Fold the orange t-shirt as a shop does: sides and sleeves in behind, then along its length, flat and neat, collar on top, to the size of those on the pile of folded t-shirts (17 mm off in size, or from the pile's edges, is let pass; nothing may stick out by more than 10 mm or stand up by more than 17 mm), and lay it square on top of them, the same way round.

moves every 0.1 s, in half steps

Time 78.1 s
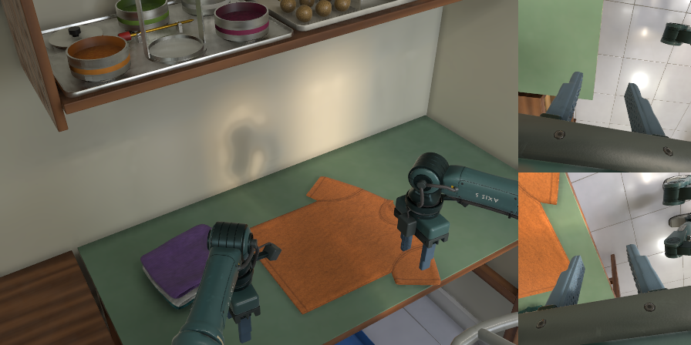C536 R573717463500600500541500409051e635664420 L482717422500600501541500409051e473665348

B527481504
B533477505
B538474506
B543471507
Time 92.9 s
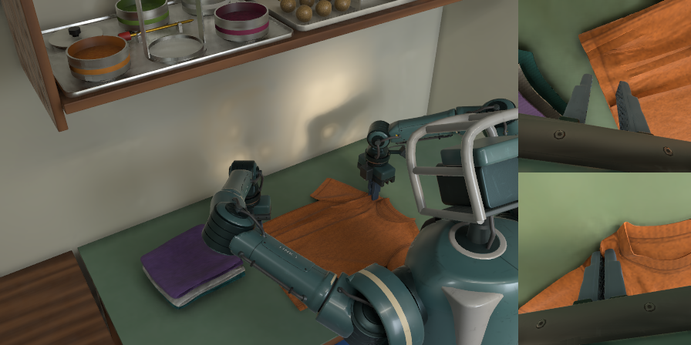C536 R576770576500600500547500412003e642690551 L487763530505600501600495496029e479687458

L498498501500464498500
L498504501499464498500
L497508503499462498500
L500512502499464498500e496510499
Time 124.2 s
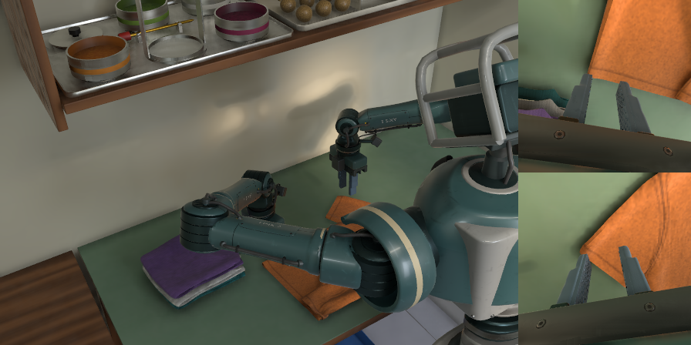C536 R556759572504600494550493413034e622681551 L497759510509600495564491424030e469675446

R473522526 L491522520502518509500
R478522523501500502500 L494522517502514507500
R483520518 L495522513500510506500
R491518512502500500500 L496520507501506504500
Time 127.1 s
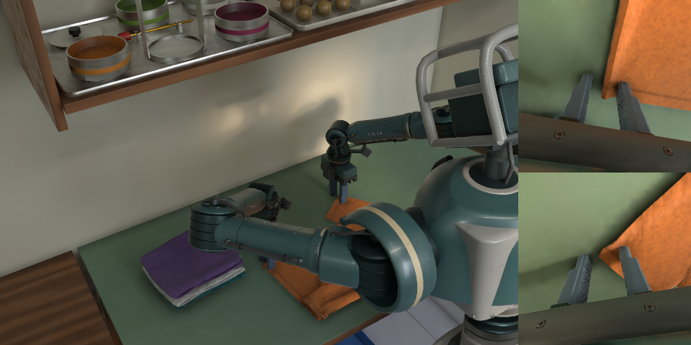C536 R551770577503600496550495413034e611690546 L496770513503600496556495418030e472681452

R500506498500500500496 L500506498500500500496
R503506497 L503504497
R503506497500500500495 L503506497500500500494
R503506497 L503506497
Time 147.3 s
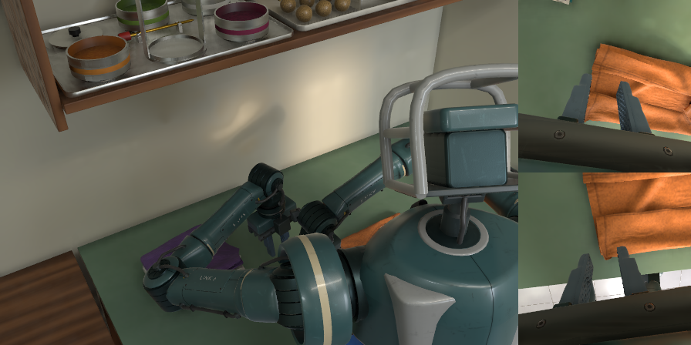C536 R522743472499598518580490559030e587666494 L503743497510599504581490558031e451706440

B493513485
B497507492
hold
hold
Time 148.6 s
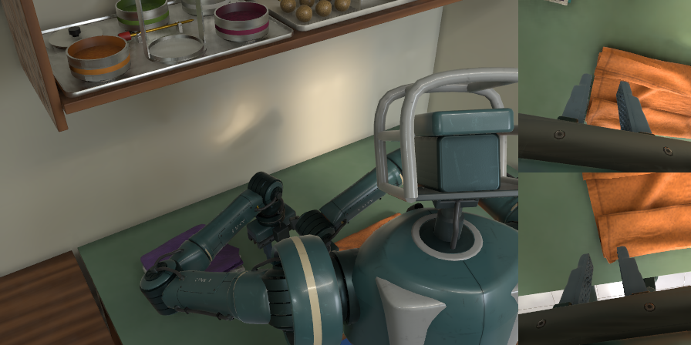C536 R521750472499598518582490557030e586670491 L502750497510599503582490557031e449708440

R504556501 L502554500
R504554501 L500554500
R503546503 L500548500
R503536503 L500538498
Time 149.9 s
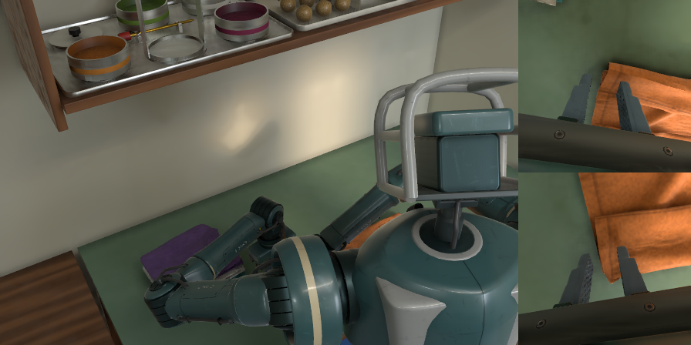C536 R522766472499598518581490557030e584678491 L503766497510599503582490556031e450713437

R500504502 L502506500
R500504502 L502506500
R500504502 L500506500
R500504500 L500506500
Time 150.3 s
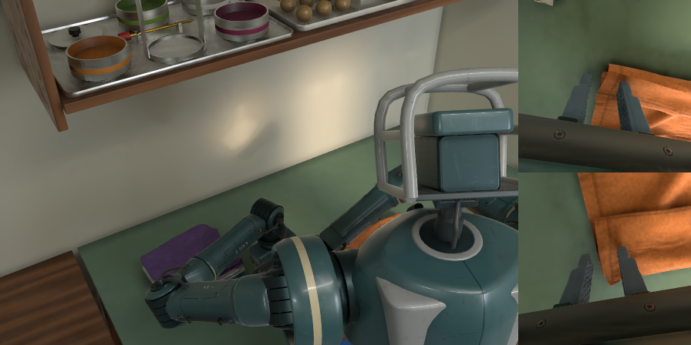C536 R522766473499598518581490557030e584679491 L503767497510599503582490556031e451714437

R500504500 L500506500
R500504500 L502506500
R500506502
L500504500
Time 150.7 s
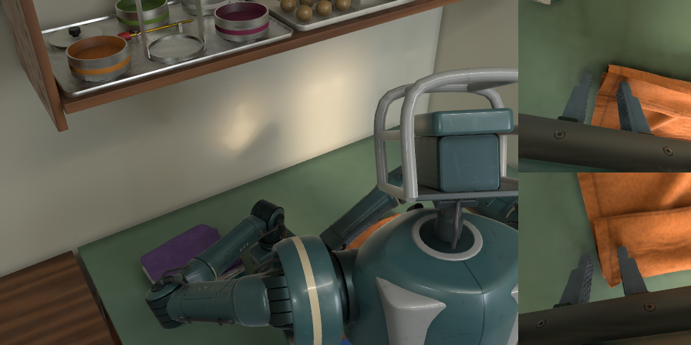C536 R522768473499598518582490557030e584680490 L503768497510599503582490556031e451714437

R500504500 L500506500
R500504500 L500508500
R500506502 L500506500
R500506502 L500506500
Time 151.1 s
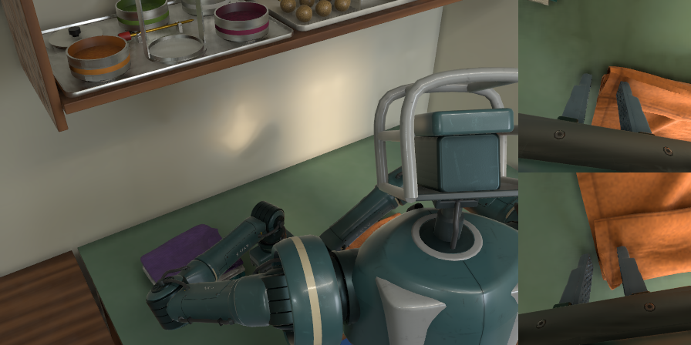C536 R522768473499598518582490557030e584680490 L503769497510599503582490556031e451715436

L502506500
R502504500 L502506500
R502506500 L500506500
hold
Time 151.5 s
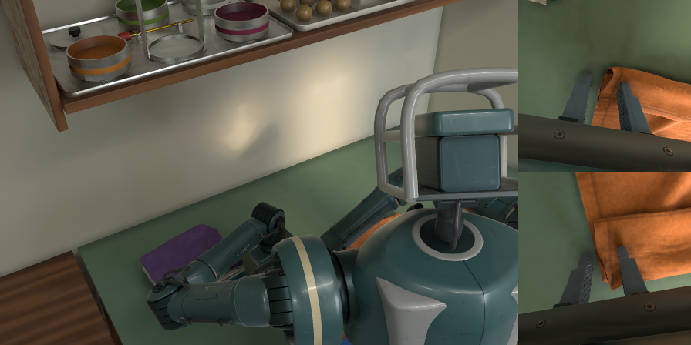C536 R523769473499598518581490557030e584681490 L503770497510599504582490556031e451715436

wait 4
R500502502
R500504502 L500504500
R500504502500502500497 L500504500499500498496
hold
R501504502500500500495 L504506501500500500495
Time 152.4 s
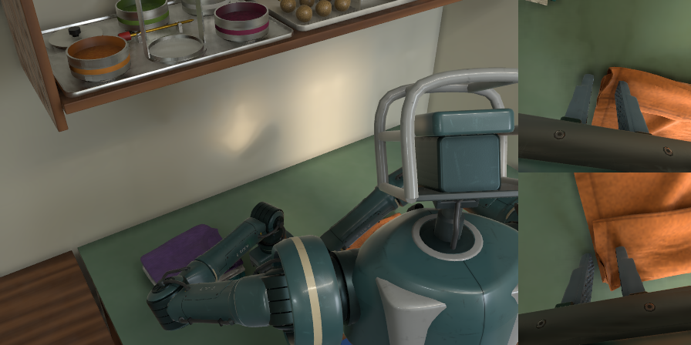C536 R523769473500598518582490557024e584681490 L503770497511599503582489557023e451715436

R503504503 L505506503500500500500
R503504503500500500495 L505504503500500500496
R503504505 L505504503
R503504503500500500497 L503504503500500500495
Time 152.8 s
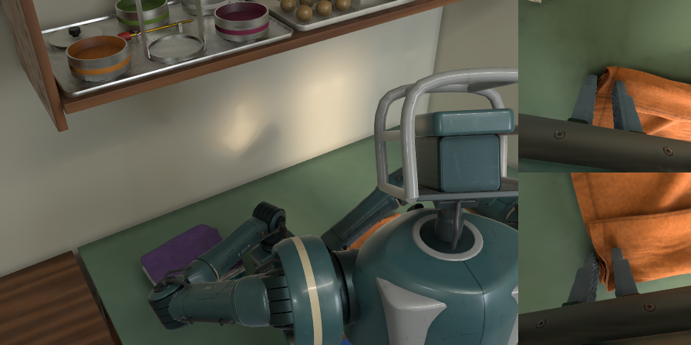C536 R523769474500598519582489557016e584681490 L504770498510599504582489557015e452715437

L505504503
R503504503500500502495 L503504503498500500497
R505504505 L503504503
R503506503 L503506503500500500496
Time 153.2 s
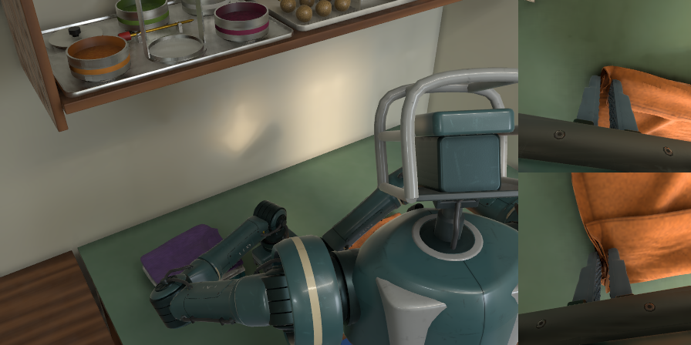C536 R524769474499598519582490557011e585680491 L505770498511599503582489557008e453715438

R505504503500500500497 L505504503
R505504505
R505506503500500500497 L503506503500500500497
R505504503
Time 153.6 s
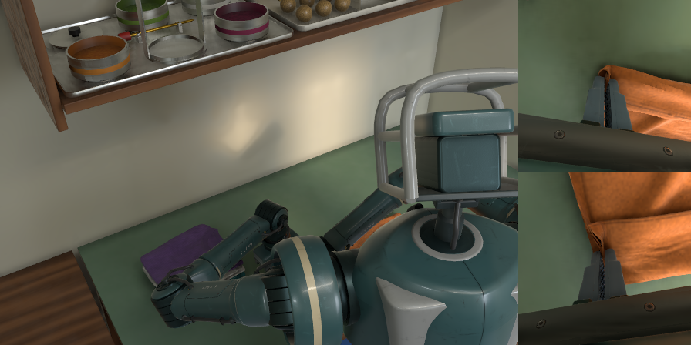C536 R525769475499598519582490557003e586680491 L506770499511599504582489557004e453716438

L504506501
R503506503
hold
R503504503 L502504500498500500490
hold
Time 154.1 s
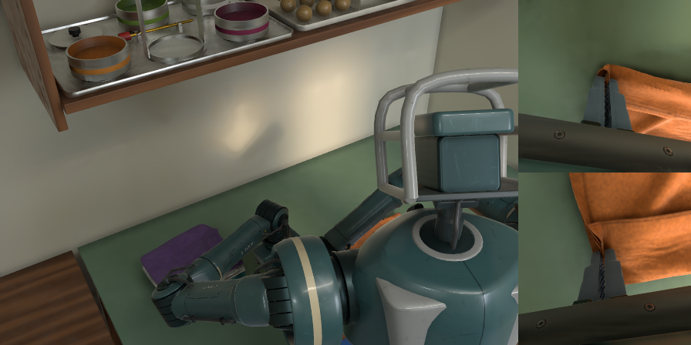C536 R525769475499598519582490557003e586680492 L506770499511599503582489557003e453716439

hold
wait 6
R503502503 L501502502500500502500
R505498503498502500500 L503498503
R509490504498502501500 L507490504499502504500
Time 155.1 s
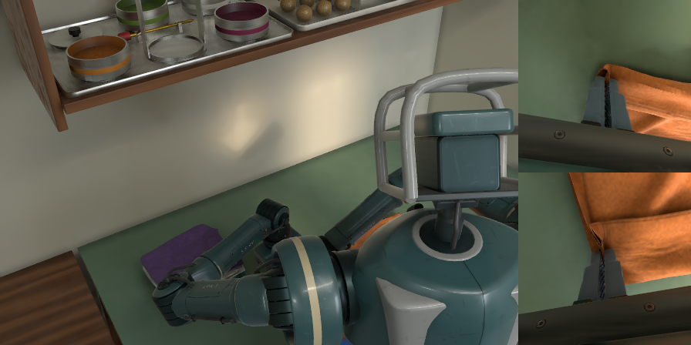C536 R525769475499598518582490557003e587680492 L506769499510599503582490557003e454715439

R511480507497502503500 L509482504497502503500
R513472507497502505500 L513472507497502505500
R515466508496502507500 L516464510496502507500
R516462510496502507500 L522462512496504507500
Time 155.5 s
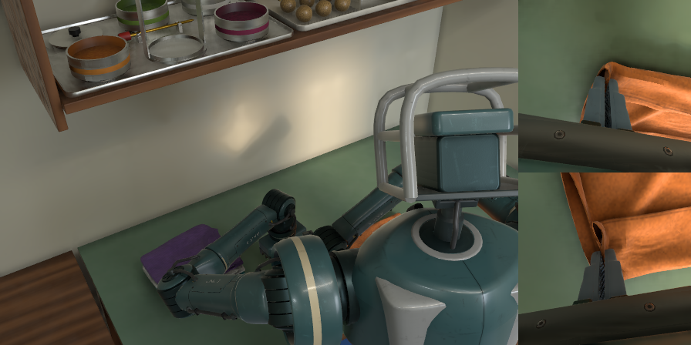C536 R528763477496599516583494556003e592676494 L509764500507600500583494556003e456714444

R518460511496504507500 L522462512496504509500
R520462511494504507500 L522462512496504509500
R522464512494504507500 L523462514494502509500
R524466512494502507500 L525464515494502507500e527476540
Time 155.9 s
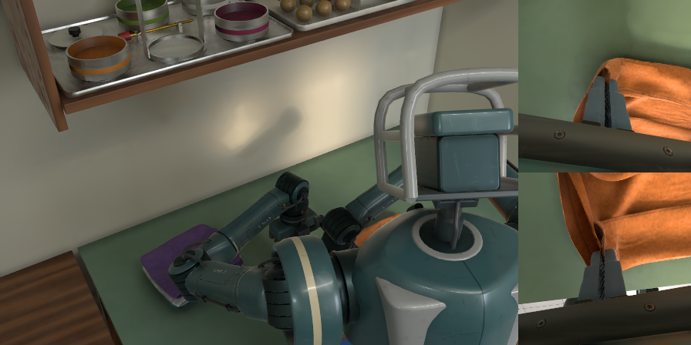C536 R532755479491599513585501553003e601671497 L513756503501600497584501554003e462711452

R526466513496502507500 L527466515496504507500e522462543
R525468515496504507500 L527468515496504509500e522456543
R523470514496504507500 L528470513496502509500e525458539
R520474511497502505500 L524474512497502505500e521466530
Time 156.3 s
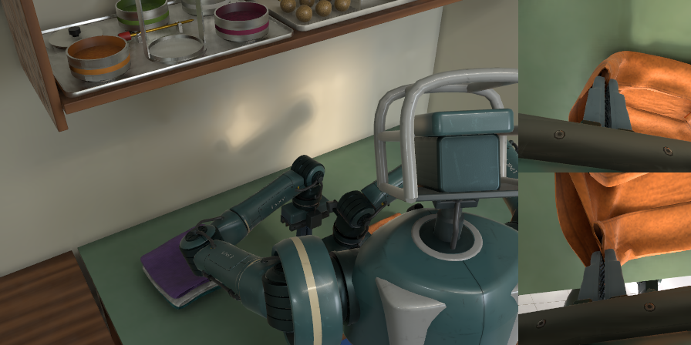C536 R537748482486599510586507551003e612667499 L519749507495600493585508552003e467703461

R517480508497502505500 L518480511497502503500e519472523
R511488507 L513488507497502503500e514476518
R507494504498500501500 L507494504e509482513
R504496501
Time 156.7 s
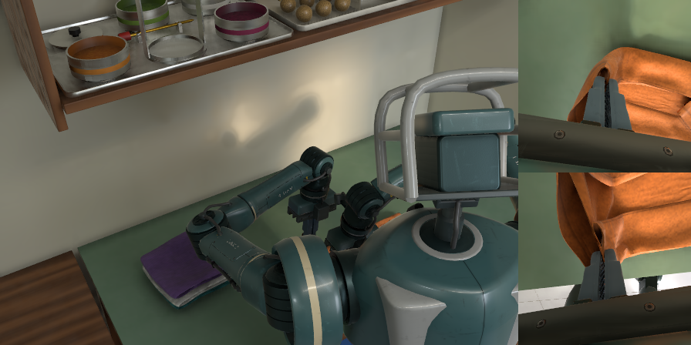C536 R540745484484598508586510551003e617666499 L522746508492599491586511551003e469698465

hold
hold
R500502500
hold
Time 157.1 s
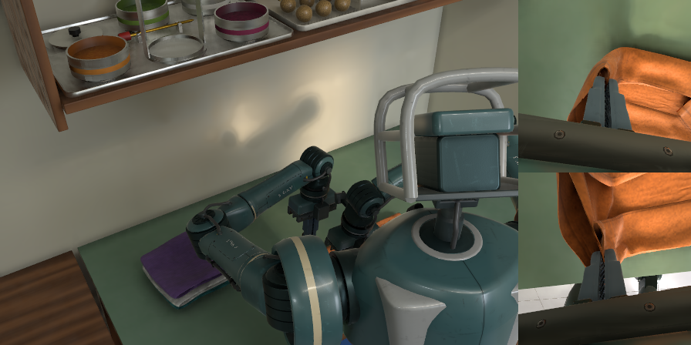C536 R540745484484598508586510551003e617666499 L522745508493599492586511551003e469698465

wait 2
B501499500
B502495500
B504490500
B505485500
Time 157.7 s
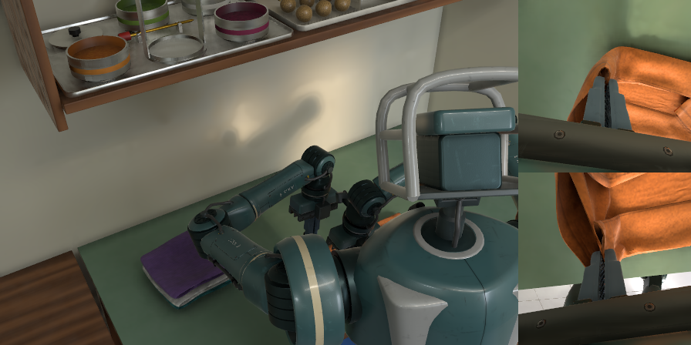C536 R541745485484598508586510551003e619666500 L524745510493599492586511551003e471698466

B507480500
B509476500
B510472500
L501500502 B511469500
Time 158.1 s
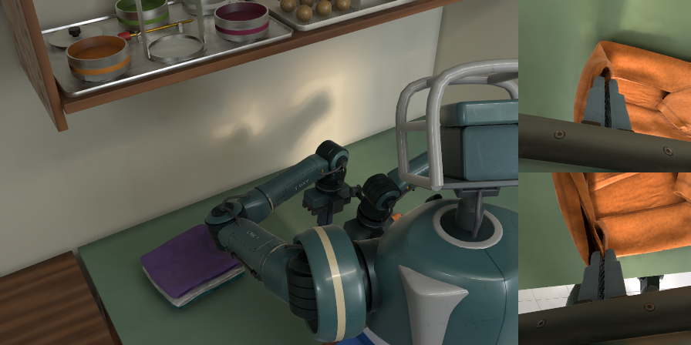C536 R551745490484598508586510551003e628666505 L533745515493599492586511551003e480698471

B513466500
B514464500
B514463500
B514462501
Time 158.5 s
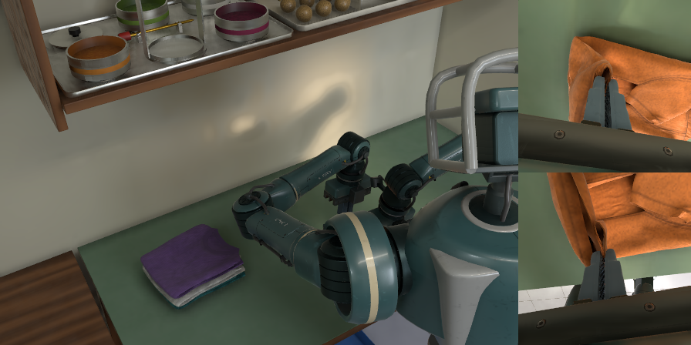C536 R564745498484598508586510551003e642666514 L547745523493599492586511551003e494698480

B513462501
B513463500
B513465500
B512467500
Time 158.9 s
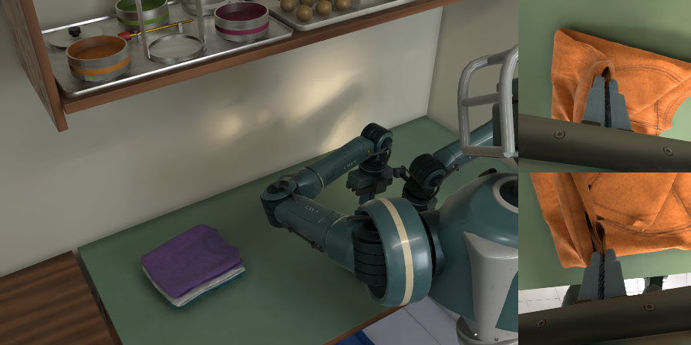C536 R579745507484598508586510551003e656666522 L561745532492599492586511551003e508697488

B511470500
B510474500
B508478500
B506482500
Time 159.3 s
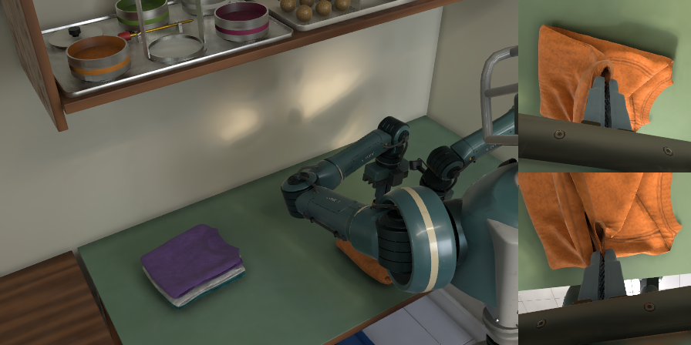C536 R590745513484598508586510551003e667666528 L572745538492599492585511551003e519697494

B505487500
B503492500
hold
hold
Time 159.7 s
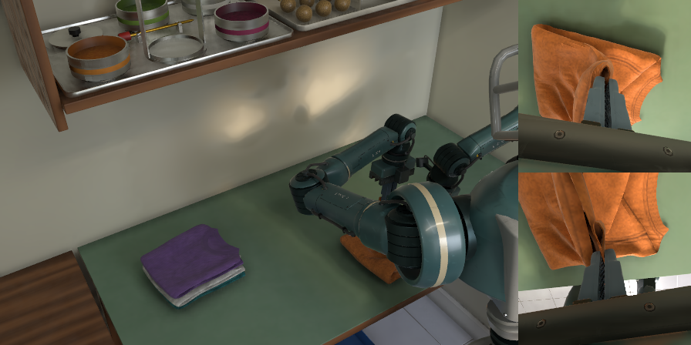C536 R593745515484598508586510551003e670666530 L575745540492599492585511551003e523698496

hold
hold
hold
R502502500 L502502500
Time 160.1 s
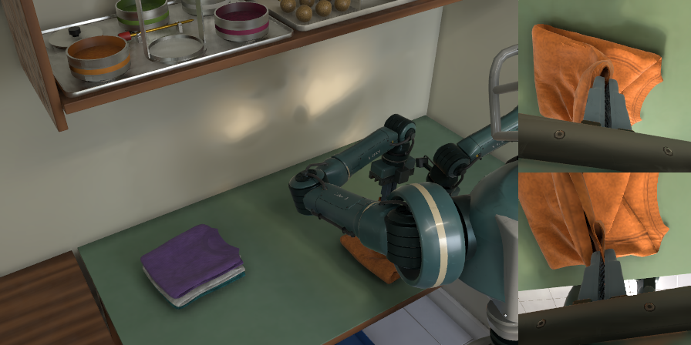C536 R593745515484598508586510551003e670666530 L575745540493599492586511551003e523698496

R504502501500500502500 L504502501500500502500e504488507
R505506503499500504500 L507506504497500505500e510482511
R507508504497500503500 L509506506496500507500e517482515
R511512505497500505500 L513510507496500509500
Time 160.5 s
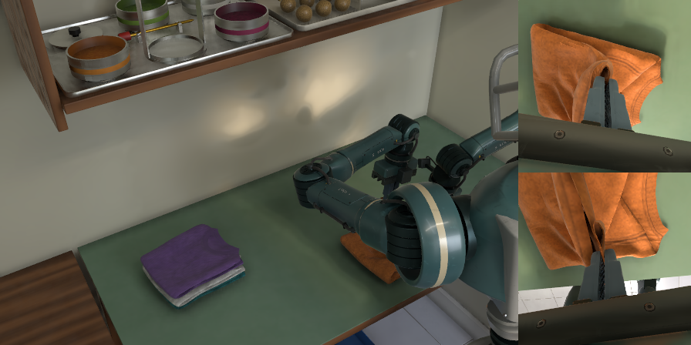C536 R594746515482598506585512551003e672667530 L577747541489599490585515551003e525695498

R513514507496500507500 L515514508495502511500
R517518508496500509500 L518518511493502513500e540490520
R517520508496502509500 L518518511493500513500e544480523
R517522508496502509500 L518520511492500515500
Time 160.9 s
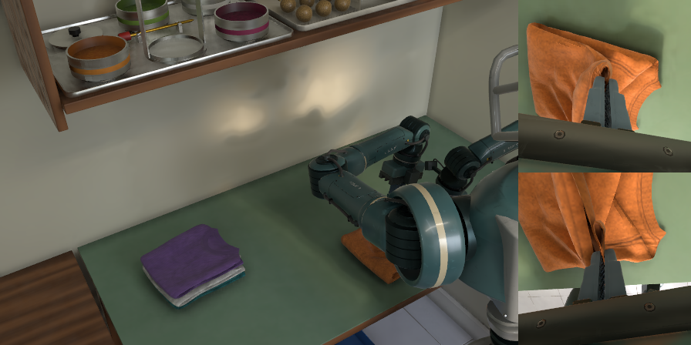C536 R598750517476597504585519549003e679670530 L580750543480597484583525549003e533693503

R517522508496500509500 L518520511492500515500
R515524508496500509500 L516522510492500515500
R513524507494500509500 L516522510494500515500
R513524507494500509500 L517524508494502515500
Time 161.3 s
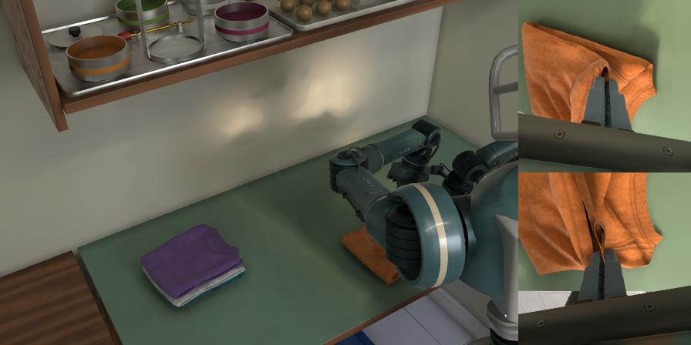C536 R601755519470595500583527549003e686675530 L584755545470593479580536547003e544693506

R513524507496502509500 L515524508492502515500
R513526507495502511500 L513526507492500515500
R511524507495500511500 L513526507492500515500
R509524504496500509500 L513524507493500513500
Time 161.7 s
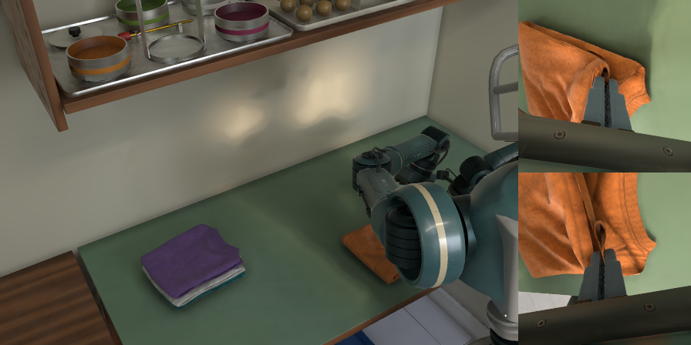C536 R603760520463593497581535547003e692680528 L587760547461588473576547544003e557695507

R508522502496500507500 L511522507495502511500
R507518504497500505500 L507518504496502509500
R505512503497500503500 L505514503496500507500
R504508501 L501508502499500506500
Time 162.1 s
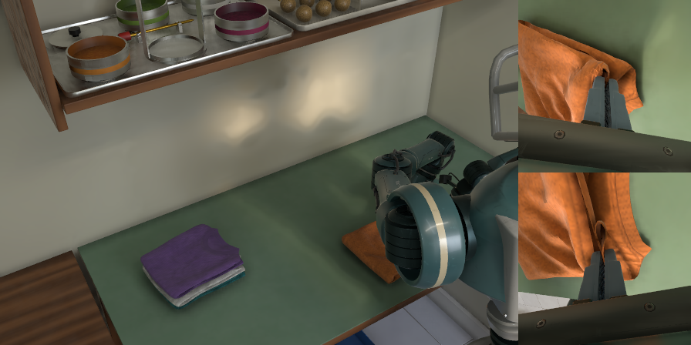C536 R604764521459591494580538546003e695683527 L588764548455584470573553542003e568696507

R502506500500502502500 L502504500499500504500
L502502500
hold
hold
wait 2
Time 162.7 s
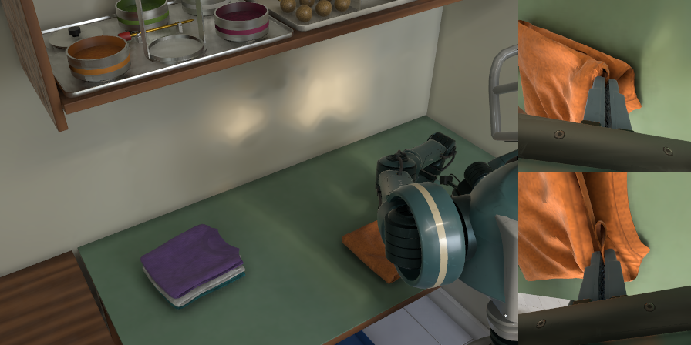C536 R604764521459591495580539545003e696683527 L588764548455584470573554542003e571697506

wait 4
R502500500500498500500 L501500502
R504500501 L505500503
R508500502 L511500505
R510500502500500498500 L513500505500502498500
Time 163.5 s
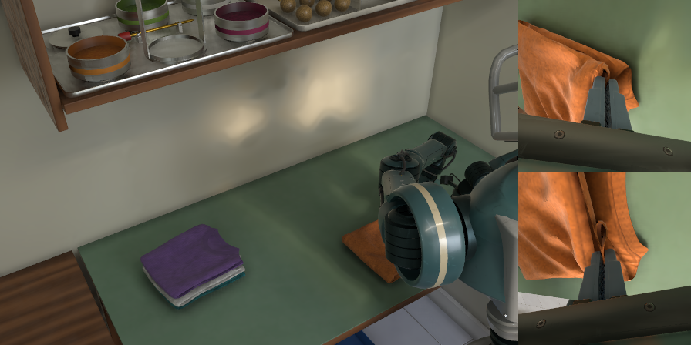C536 R605764521459591494580539546003e696683527 L589764548455584470573554542003e573697506

R510500500501500496500 L511500507503500497500
R506500501503500495510 L507500506503500495510
R506500501503500495507 L507500504501500494507
R505500503501500496509 L507498504501500496511
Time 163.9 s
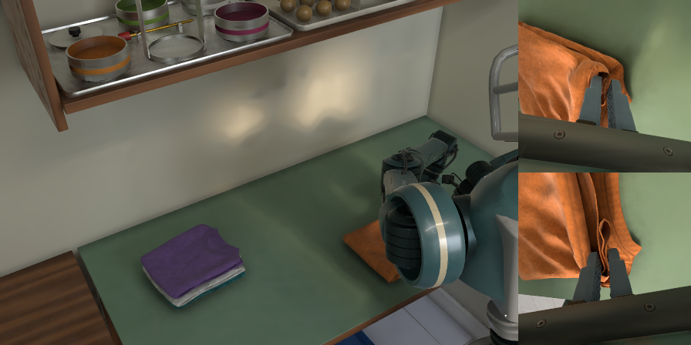C536 R607764521462592496581535547010e696682527 L591764549457586472575551542013e573696506

R507498504501500496500 L507498504503500497500
R507498504503500497500 L507498504503500495500
R511500505503500495500 L509500504504500493500
R515500508504500493500 L513500507504500493500
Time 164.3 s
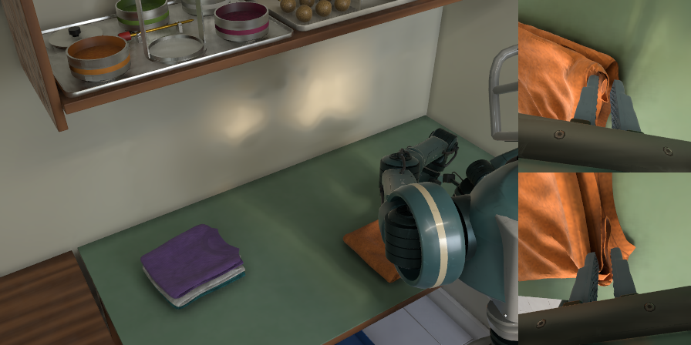C536 R609764522465594498582532547016e696681527 L593764550461588474577547544016e572696506

R518500511504500491500 L516500510504500493500
R520500511504500491500 L520498511504500491500
R518498511507500489500 L520496511505500489500
R518492511507500487500 L520494509507500489500
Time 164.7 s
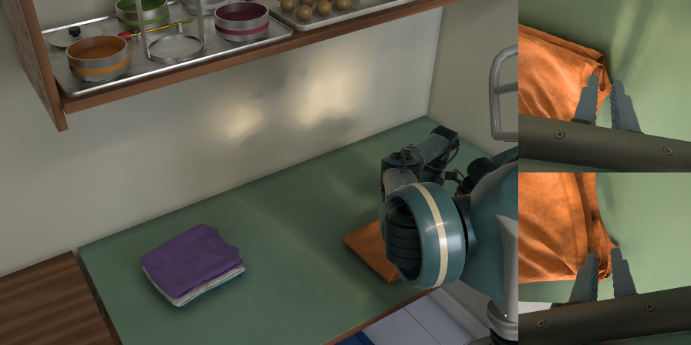C536 R612764525471596501584525548016e696679527 L597764553466591476579541545016e573695506

R515484508507500487500 L517484508507500487500
R513474505507500487500 L513474507507500487500
R508462502507500487500 L505462503505500487500
R500452500505500487500 L500454498505500487503
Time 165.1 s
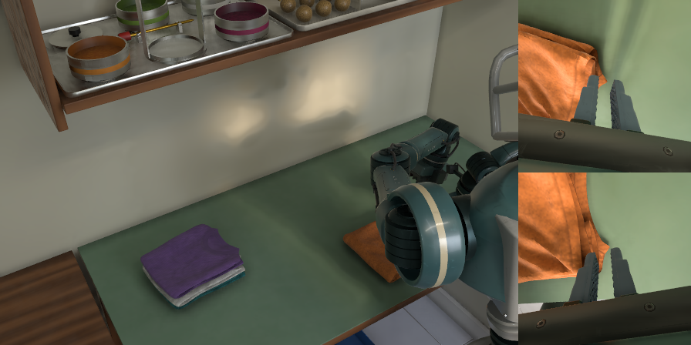C536 R615759526480598507586514550016e695674528 L600759554475595482583531547016e566693508

R491448496505500487500e471454507 L491446496507500487500
R485446492507500487504 L486446490507500489500
R485454492507500489500 L483454492504500491500
R487466493504500493500 L487466493502500490500
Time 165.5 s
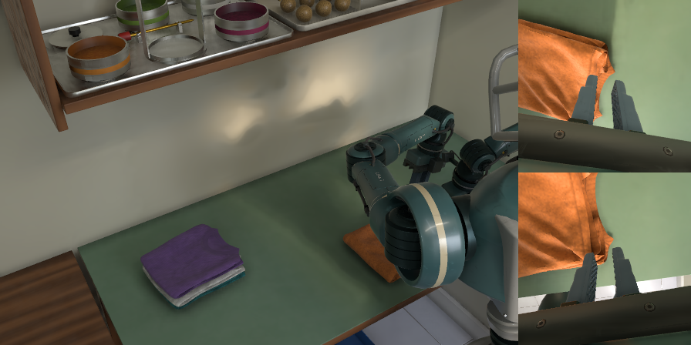C536 R613748525489599512586504550020e688665529 L597748553483598487585522548019e553689509

R493484496501500496500 L493482496501500494500
R496494499500500498500
hold
R500500500
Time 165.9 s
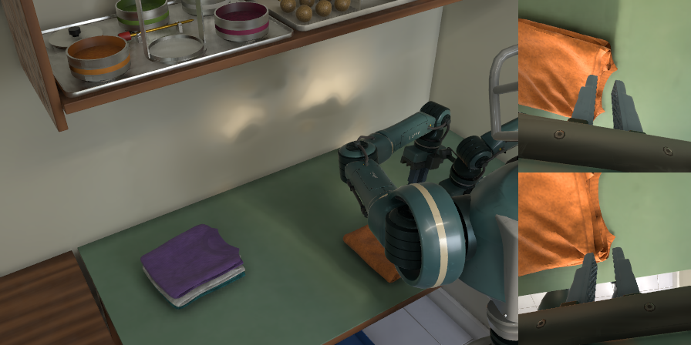C536 R612745524491599512586502550020e686664529 L596745552485598487585519549019e550688508

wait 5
L502502500
hold
L500500500
hold
B500499501
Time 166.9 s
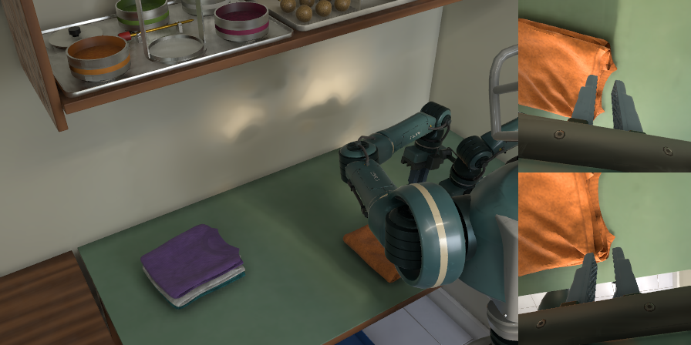C536 R612746524491599512587502550020e686664529 L596746552485598487585519548019e550688508

B498498509
B495495525
B491492543
B489490556
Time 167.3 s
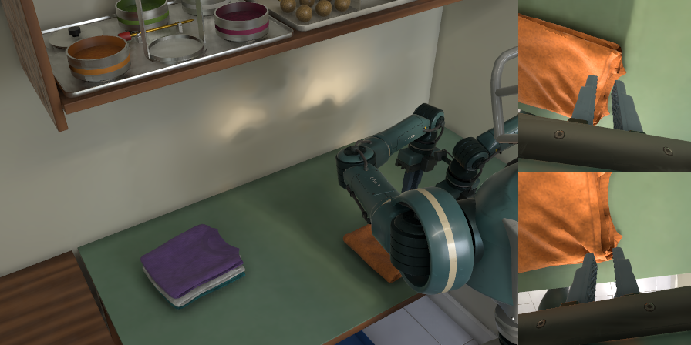C536 R608746522490599512583502556020e682664532 L590746549486598486582519554019e547688502

B487488564
B487488567
B487488563
B489490553
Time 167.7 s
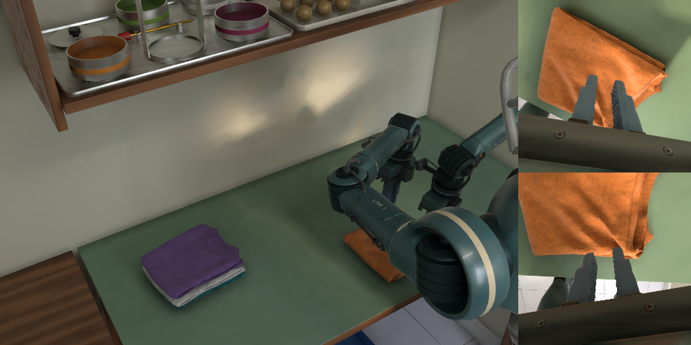C536 R597746514488599510571502570020e667664537 L575746537489598484570519569019e541688483

B492493539
B496496522
hold
hold
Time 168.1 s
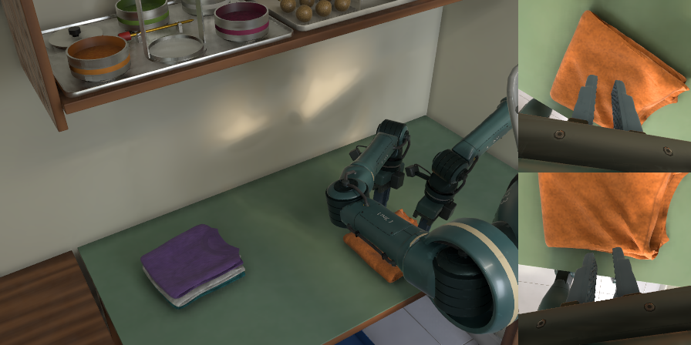C536 R593746510487599509565502576020e661664539 L569746531490598483564519574019e540688474

hold
hold
hold
R500500500500502500500 L500500498500502500500
R502500500500504500500 L499500498500504500500
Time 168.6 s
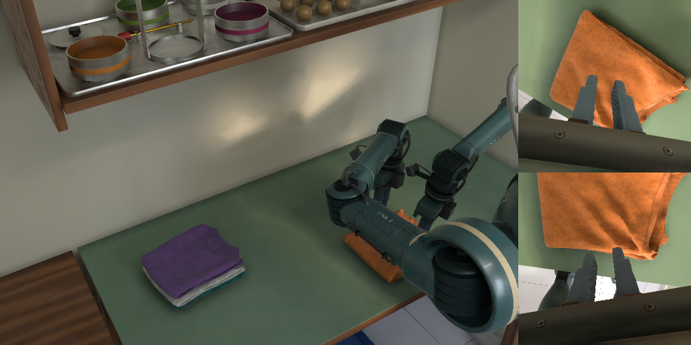C536 R593746510487599509566502575020e661664539 L569746532490598483565519573019e540688475

R504498501498506501500 L497498495502506500500
R506498501498510501500 L498498491502510499503
R506496501496514501500 L497498489502514499500
R506496501496516501503 L496496484502518499500
